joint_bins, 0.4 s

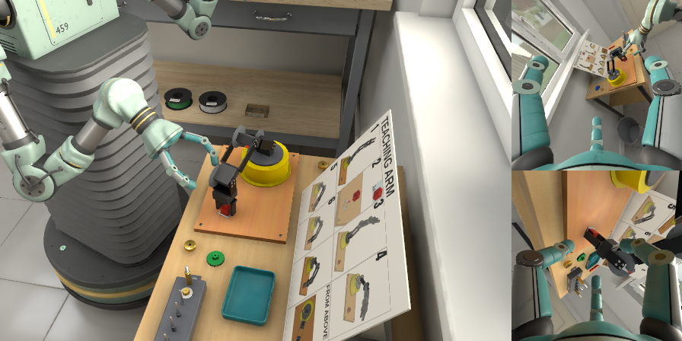R joints 17 11 -37 129 23 -115 75, 504 -106 93, 80 -3 -59, 59 -3 80, 76, tips 0 -45 147, 40 22 146, -41 22 147. L joints 6 38 63 135 -101 116 -153, 306 332 356, 63 -75 -18, -77 -60 -20, 142, tips 0 82 147, 71 -41 147, -71 -41 147. Torso joints 298. Base. Camera 941 -609 731, -36 63 -69, 87 50 0

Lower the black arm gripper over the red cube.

140 132 114 155 163 70 169 177 128 120 128 135 133 128 121 133 128 128 128 129 128 129 128 128 255 128 128 128 128 128 128 128 128 128 128 128 128 128
